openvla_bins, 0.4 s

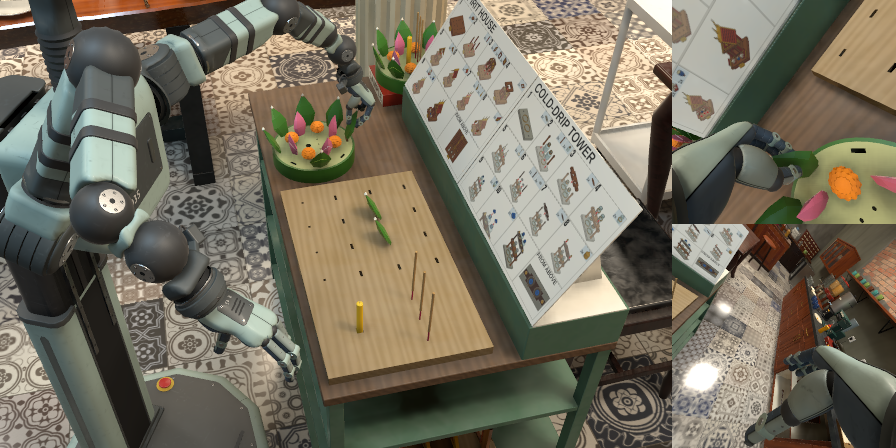R -101 165 962, 2 73 68, 97 15 -18, 81, tips 13 -10 103, 18 89 104, 3 90 105, -11 90 102. L 44 -260 1917, -35 73 59, -92 -13 -38, 6, tips 13 -30 105, 20 -48 105, 5 -48 106, -8 -34 53. Base. Camera 1214, -2 -73 -68

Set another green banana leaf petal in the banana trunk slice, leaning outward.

128 128 128 128 128 128 255 128 128 128 128 128 128 128 128 128 128 128 128 128 133 133 128 128 128 0 128 128 128 128 128 128 128 128 128 128 128 128 128 128 128
